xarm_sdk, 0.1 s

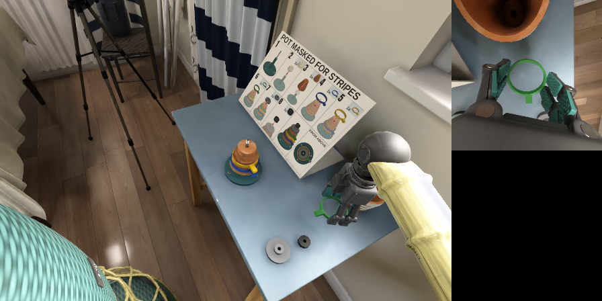R 744 -193 823, -1 0 -100, -69 -73 1, 70. Camera 314 -225 1413, 41 47 -78, 79 -61 4
arm.set_servo_cartesian([744.4, -193.3, 822.5, 179.5, 0.3, -43.2])
arm.set_gripper_position(528)

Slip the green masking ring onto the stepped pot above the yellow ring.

arm.set_servo_cartesian([732.4, -152.7, 860.8, 179.7, 0.6, -27.5])
arm.set_gripper_position(450)
